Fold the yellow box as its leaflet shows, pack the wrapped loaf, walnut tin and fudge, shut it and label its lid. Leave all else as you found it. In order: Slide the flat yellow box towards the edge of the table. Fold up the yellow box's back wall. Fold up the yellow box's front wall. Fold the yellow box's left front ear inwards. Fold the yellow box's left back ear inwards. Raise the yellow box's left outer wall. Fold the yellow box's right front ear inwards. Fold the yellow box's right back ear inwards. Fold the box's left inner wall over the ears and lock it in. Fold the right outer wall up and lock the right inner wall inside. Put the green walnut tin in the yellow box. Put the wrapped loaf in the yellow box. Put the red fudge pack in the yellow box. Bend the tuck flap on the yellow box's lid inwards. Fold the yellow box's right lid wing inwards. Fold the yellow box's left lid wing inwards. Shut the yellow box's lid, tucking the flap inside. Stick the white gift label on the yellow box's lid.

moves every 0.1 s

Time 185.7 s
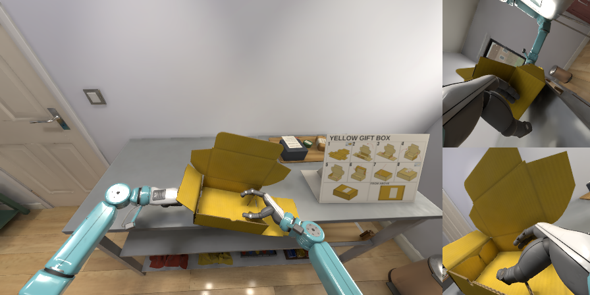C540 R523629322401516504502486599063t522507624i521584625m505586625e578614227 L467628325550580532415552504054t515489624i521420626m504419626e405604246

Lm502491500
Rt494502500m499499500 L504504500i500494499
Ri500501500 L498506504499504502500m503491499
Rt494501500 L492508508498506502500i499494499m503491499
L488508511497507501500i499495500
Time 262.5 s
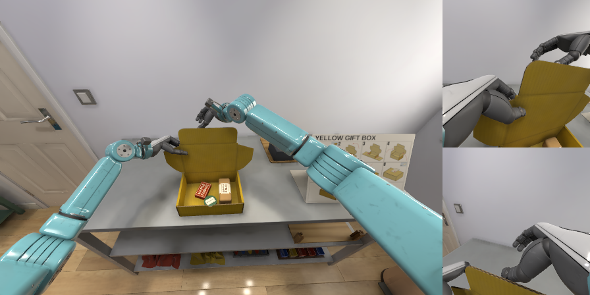C540 R478575379430572505496488599050t515514624i521579625m504579625e564561303 L462598364582557505505502400000t517461624i522449625m502450625e405591270

Lt502471486m502511494
L500513499
hold
R500500501t500499500
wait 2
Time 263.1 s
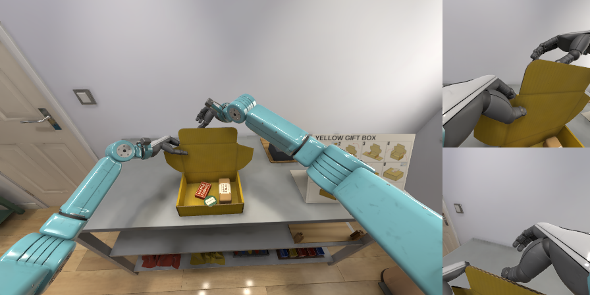C540 R478575379430572505496488599051t515514624i521579625m504579625e564561303 L462599364582558504504502400000t519461624i522449625m507450625e406591270

R501501502
hold
hold
hold
R500498494
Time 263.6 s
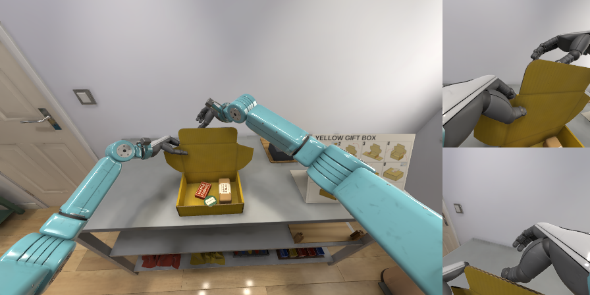C540 R478575379430572505496488599051t515514624i521579625m504579625e564561303 L462599364582558504504502400000t519461624i522449625m507450625e406591270

R500497485498500498500
R500499479496500495500
R500504477494500492500
R499510477493500491500e503493502
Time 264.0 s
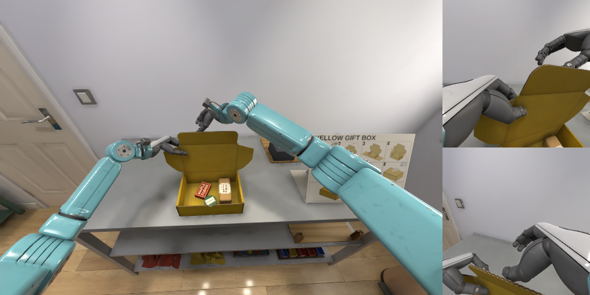C540 R478575371435576502496493600047t514517624i521579625m504579625e567561303 L462599363582558504504501400000t519461624i522450625m507450625e405591270

R499515479492500490500
R499520483492500490500t501494501
R498524487492500490500
R497528492492499490500t500491501
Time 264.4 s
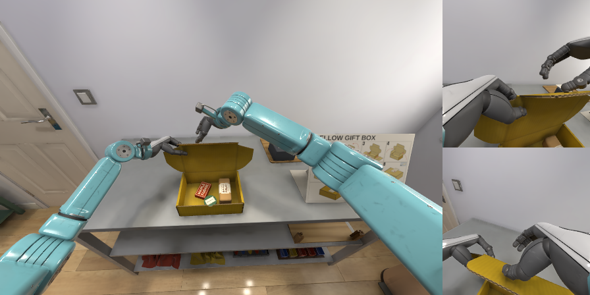C540 R479581364446584494496504600045t517519624i521579625m504579625e566559304 L462599363582558504504502400000t519461624i522450625m507450625e405592270

R496530496492499490500t498490500
R497527501493499490500t497490500
R498523503494499492500t496490500
R499515504497499495500
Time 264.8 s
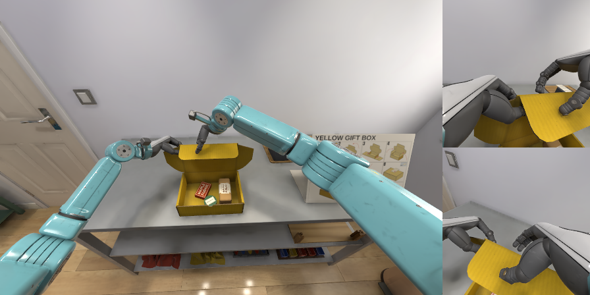C540 R478590362457589484496516599055t517510624i521579625m504579625e560558304 L462599364582558504504502400000t519461624i522449625m507450625e406591270

Rt496498500
R500504502t496501500
Rt496503500
Rt495504500
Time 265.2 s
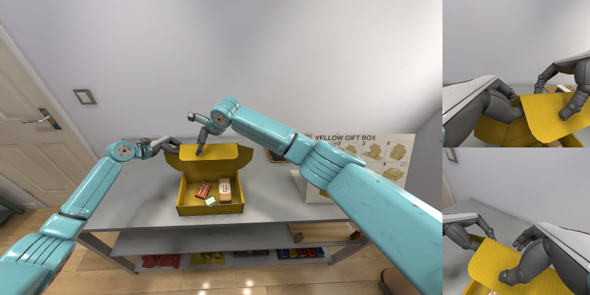C540 R478592362458589483495516599057t517508625i521579625m504579625e559558304 L462599364582558504504502400000t519461624i522449625m507450625e406591270

R501497499503500502500t498505500i500497500m500497500 L501509499t500485494i498509496m498507497
R502486494507501507500 L500505499t500501500i500501500m500501500
R503476494510501510500t499505500 L497499498i500499500m501499500
R503472500511501512500t499505500 L492491498t500501500i500499500m501498500
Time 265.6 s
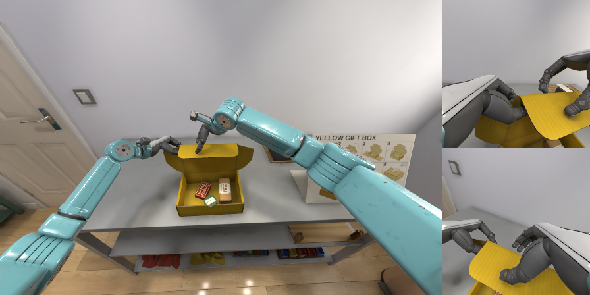C540 R478586360451587491496508600051t516511625i521577625m504577625e565559303 L462598363581558503504500400000t520463624i522448625m508448626e405591269

R503474508510501511500t499505500 L483481499t499501499i500498499
R506477513508501511500t499505500e515500498 L474474499t500502499i500497499m500498499
R515485513506502509500i500497500m500499500 L475476486t498508500i500490500m500490500
R529495511504504508500t501507499i500494499m500497499 L482484466500499501500t497511501i500487501m499488500
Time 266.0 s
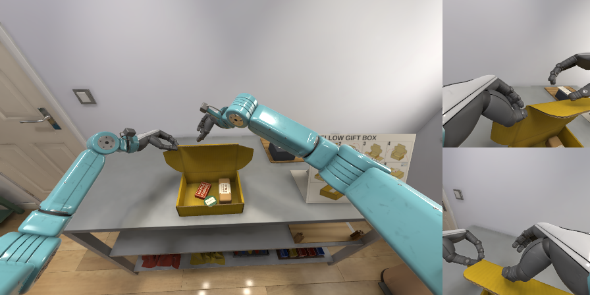C540 R482576365439579502497495600045t515516625i521576625m504576625e572560302 L453589360581559504504500400007t519467624i522444624m508444626e399587268

R539502507502506507500t500501500i501500500m499500500 L491501452t497507500i499489501m497489500
R543505506500507506500i500502500m500501500 L498521451499498502500m497494499
R543505507500507505500 L502535455498497503500t498500500
R543506508500507505500t500499500e532506485 L503542458498497503500m499499500
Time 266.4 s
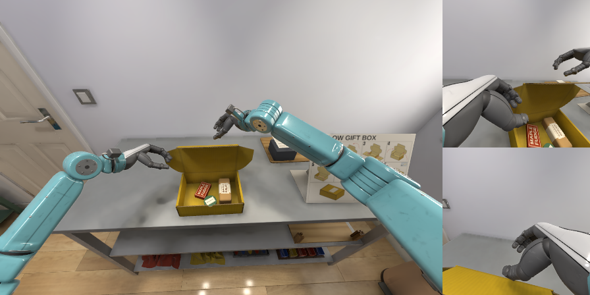C540 R498577368432573510507494600043t515518625i521575625m504576625e586565297 L451596341579561506508499400025t516473624i521433625m505433625e390592250

R542506507501507505500i500501500 L508541460499497504500
R541508508501507506500 L516537464499498504500
R541511510500506505500 L529529471499501506500
R540514511499505505500 L544522479499503507500
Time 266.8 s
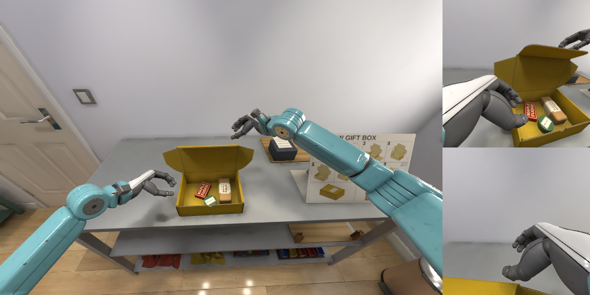C540 R516580372428567517518494598044t515517625i521576625m504576625e597568290 L457611326574567507511499401025t515473624i521433625m504433625e391598236

R539515513500505505500 L554516485500504508500
R539516513500506505500 L556514489500505508500
R538516513500506504500e515501488 L555513494500504508500
R538517513500505504500 L554513499500502506500
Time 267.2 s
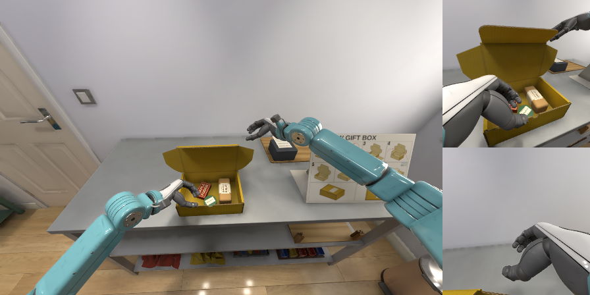C540 R532586377425562523526496597044t515517625i521576625m504576625e604570284 L480618321567575503505500400025t515473624i521433625m504433625e406607240

R530513510500504503500 L551514503500500505500
R515506505500502502500 L546516504500500504500
L533520503500500503500
R499500500 L515526501
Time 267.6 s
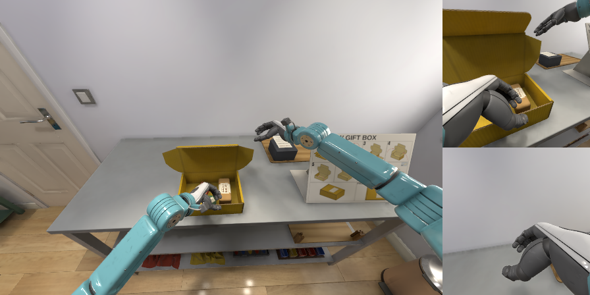C540 R540589380424560525529496596044t515517625i521576625m504576625e606570282 L498625322562578503505500400025t515473624i521433625m504433625e423611245

L503524500
hold
L499503500
hold
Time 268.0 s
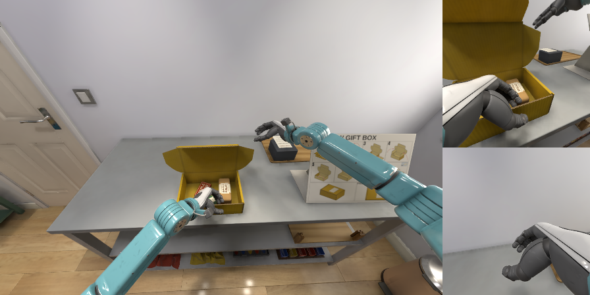C540 R540589380424560525529496596044t515517625i521576625m504576625e607570282 L499631322562579503505500400025t515473624i521433625m504433625e423612243

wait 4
R499500499
hold
hold
hold
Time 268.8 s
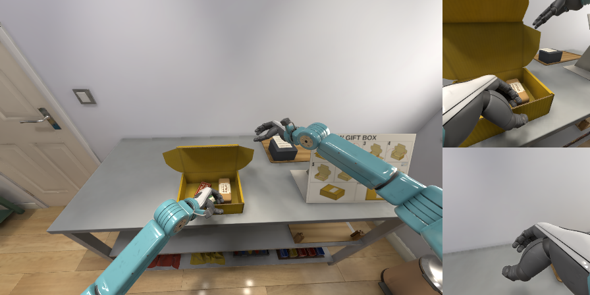C540 R540589379424560525529496596044t515517625i521576625m504576625e607570281 L499631322562579503505500400025t515473624i521433625m504433625e423612243

R500506500 Lt500494500i500505500m500505500
R499512499501500499500
R498515498502500499500 Lt500495500i500505500m500505500
R498514498 Lt500495500i500505500m500505500
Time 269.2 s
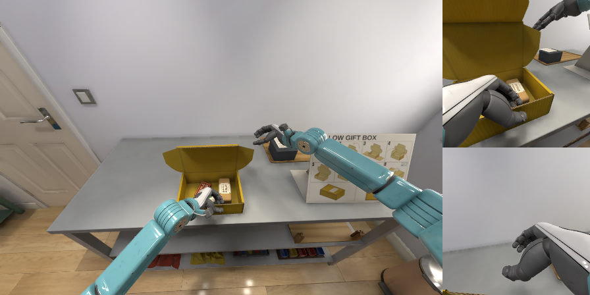C540 R539594379424560526529495596044t515517625i521576625m504576625e606572281 L499631322562579503505500400014t515468625i521438626m505438625e423612243

R499513499501500500500 Lt500496500i500505500m500505500
R499514499501500499500 Lt500495500i500506500m500505500
R499514499502500499500 Lt500495500i500506500m500505500
R498514498 Lt500495500i500506500m500505500
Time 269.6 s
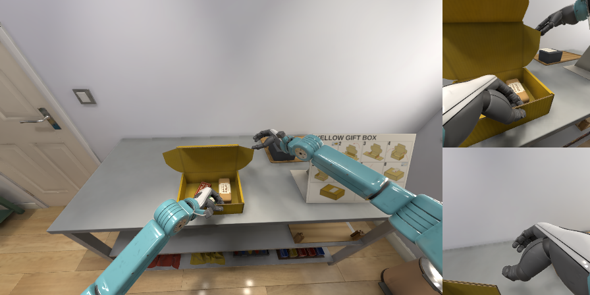C540 R539600379425560527529492595044t515517625i521576625m504576625e605575280 L499631322562579503505500400002t515462625i521445626m505444626e423612243

R499514498501500499500 Lt500495500i500506500m500505500
R499513499 Lt500494498i499504498m500502499
R499508499501501500500 Lt502483493i499511495m500505497
R498503498501501500500 L501501500t503473487i498517491m500508495
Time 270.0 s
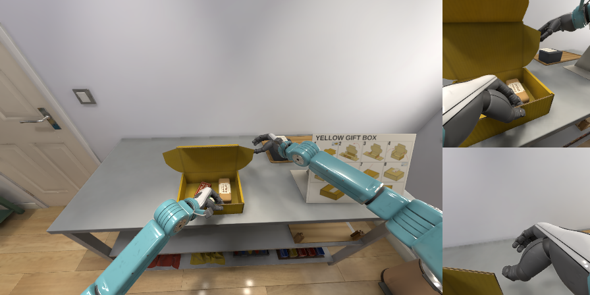C540 R538604378425560529529491595044t515517625i521576625m504576625e604578278 L499631322562579503505500400000t515460624i522447625m504447625e423612243

R494500489502503499500 L500504500t504471485i498519490m500509495
R491500479503505498500 L500507500t503470485i497520490m500510495
R491500472503505499500 L500509499
R491500471e506512481 L500512499
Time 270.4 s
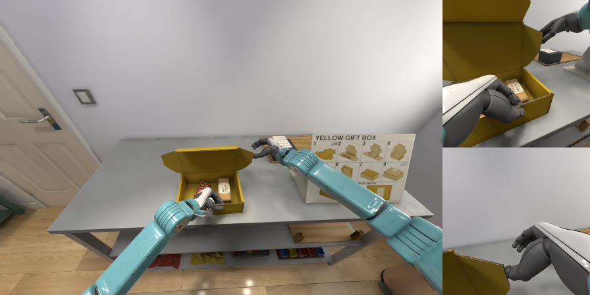C540 R535604369428560535535487593042t513519624i521576625m504576625e604585273 L499631323562578504505501400000t515459624i520448625m503448624e423612243

R486501474497498502500t502498500
R479502478493493503500
R473504485488486505500t504497500
R470505492485480507500t504497500
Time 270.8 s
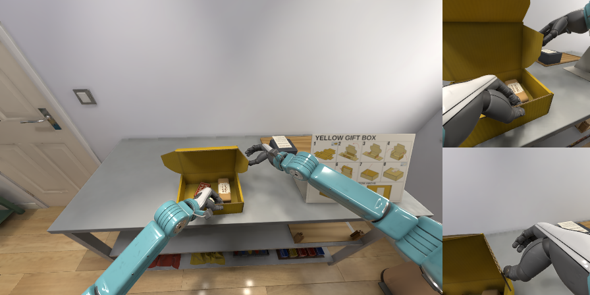C540 R526605361422560517521500598042t514519624i521576625m504576625e607583272 L499631323563578504505502400000t515459624i520448625m503448624e423612243

R470505498484479508500
R472504501486482508500
R481501502492489505500t504496501
R492500501497496502500
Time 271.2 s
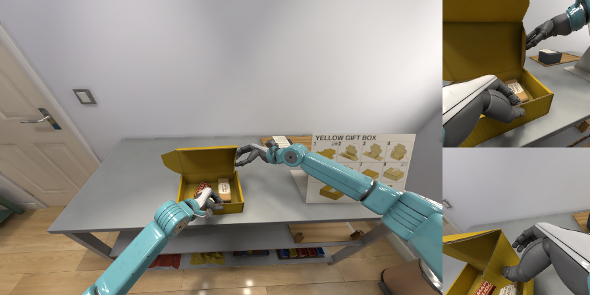C540 R517606359416553491499516599046t516516624i521576625m504576625e603575282 L499631323563578504505502400000t516459624i520448625m503448624e423612242

hold
hold
Rt501500500
R493500502500499500500t500505500i500495500m500495500
R482500503500498500500t499506500
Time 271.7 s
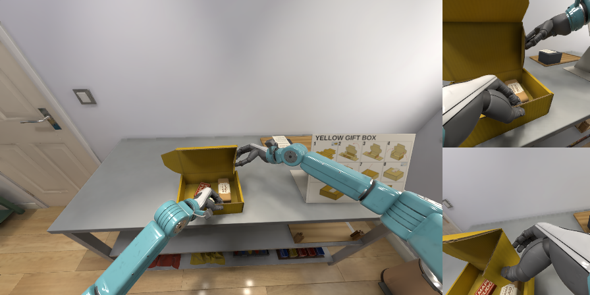C540 R516606359416553490499516599045t516516625i521575625m504575625e602576283 L499631323563578504505502400000t515459624i520447625m503448624e423612242

R478500504500498500500i500495500m500495500
R484500504t500505500i500495500m500495500
R491500504t500499500i500496500m500495500
R494500504i500495500m500495500
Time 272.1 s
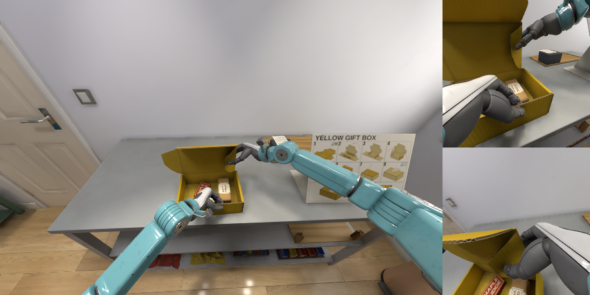C540 R509606361416553489497516599033t514521625i521568625m504569625e597576286 L499631323563578504505502400000t515459624i520448625m503448624e423612242

R495500504t501498500i500495500m499500500
R495500504i500495500m500502500
R496500504i500495500m500502500
R497501505i500495500
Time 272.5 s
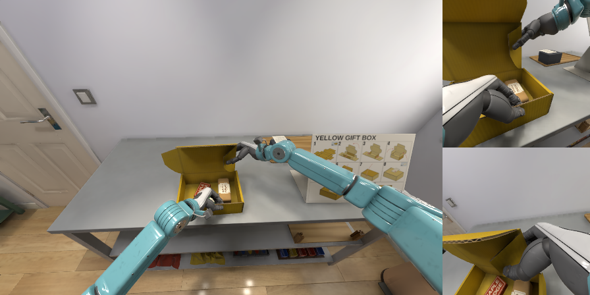C540 R508606362416553489497516599032t514519625i521563625m504569625e595576287 L499631323563578504505502400000t516459624i520448625m503448624e423612242

R497501505i500495500
R497500505t502513498i500494498m500496499
Rt503525494i500489495m500492497
R499500503t504533490i499484492m500490496
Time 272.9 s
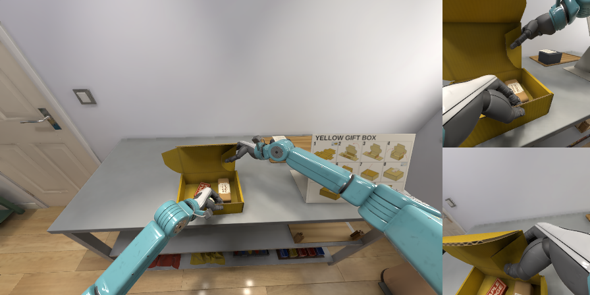C540 R507606363416553489497516599019t515527623i521557624m504565624e594576288 L499631323563578504505502400000t516459624i520448625m503448624e423612242

Rt502517495i499489495m500495498
Rt500509497i499487495m500496499
Rt501511496i500485494m500497500
Rt501515495i500483493m500496500
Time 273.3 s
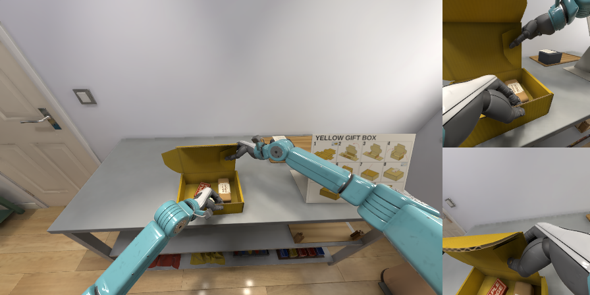C540 R506606363416553489497516599006t515536622i521554623m504558622e593576288 L499631323563578504505502400000t516459624i520448625m503448624e423612242

Rt502517493m500496499
Rt502521492i495482492m501493498
Rt501523491i492484493
Rt502524491m500494499
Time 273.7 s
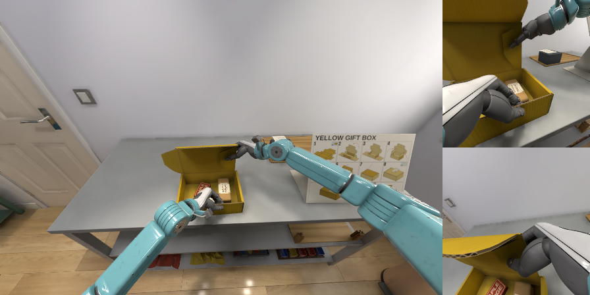C540 R507605363416553489497516599004t514534622i523551624m505555622e593576288 L499631323563578504505502400000t516459624i520448625m503448624e423612242

Rt503525490i496481491m500493498
Rt504518494i498484493m500495499
Rt504516495i499486494m500496499
R500503501
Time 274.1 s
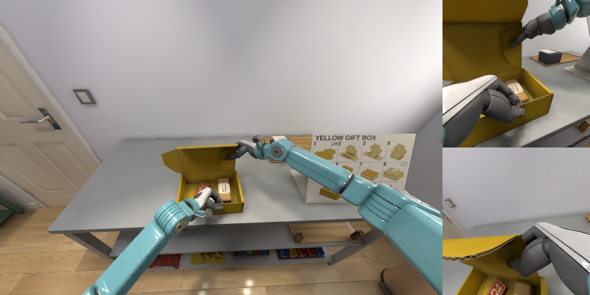C540 R507605364416553489497516599004t514533623i524550624m504554623e594576288 L499631323563578504505502400000t516459624i520448625m503448624e423612242

R500503501t503518494m500497498
hold
Rt503522492i494486493m500496498
Rt503525490i494485492m500495497
Rt504527489i494483491m501494497
Rt503521493i495486493m501495498
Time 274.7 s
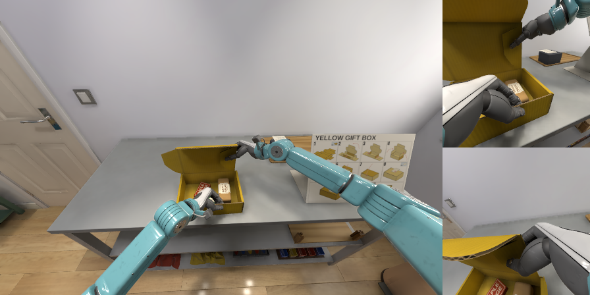C540 R507605364416553489497516599004t514534623i523550624m504554623e593576288 L499631323563578504505502400000t516459624i520447625m503448624e423612243

Rt501507498i500495498m500498499
R501503499t501499500i504499500m499500500
R503504497t501498500i505500500m499501500
R505504495t501498500i502501500m500502500
